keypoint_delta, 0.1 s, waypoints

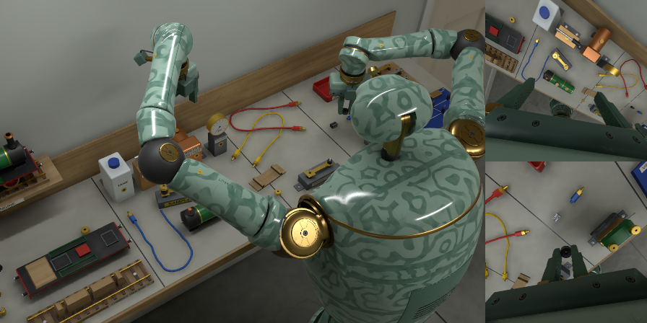R 321 1257 1323, 1 100 1, 100 -1 0, 18. L -137 1063 1105, 0 100 0, 60 0 80, 110. Base. Camera 1380, 2 75 66, 100 -2 0

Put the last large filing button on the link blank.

R469500452517501498481501499 L500500500 B500500500
